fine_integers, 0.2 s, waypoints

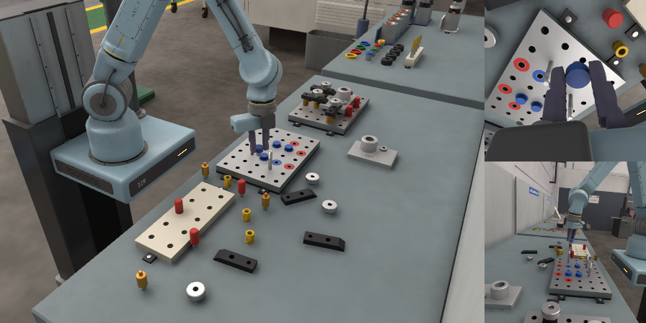R 475 106 132, 11 -8 -99, -63 -78 -1, 22. Base. Camera 871 -672 667, -42 72 -56, 86 51 0
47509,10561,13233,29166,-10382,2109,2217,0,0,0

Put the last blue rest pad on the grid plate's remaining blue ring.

47716,15590,13687,28632,-11682,2037,95,1,4,1
